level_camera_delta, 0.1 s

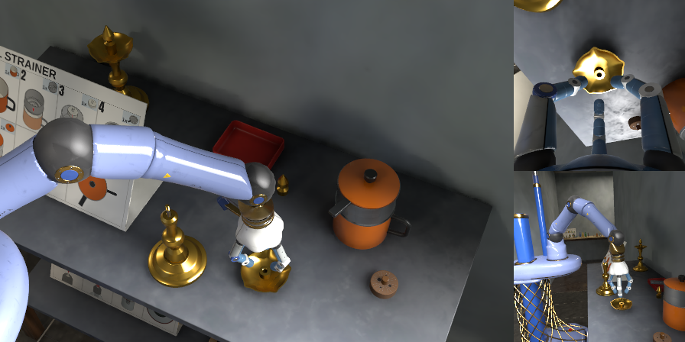R 6 1217 715, 7 100 2, 94 -7 34, 40, tips 0 -29 146, 24 14 146, -25 14 146. Base. Camera 1296, 0 79 61, 100 1 0

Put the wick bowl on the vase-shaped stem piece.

R501511501500500499501t500501500i500500500m500500500 B500500500
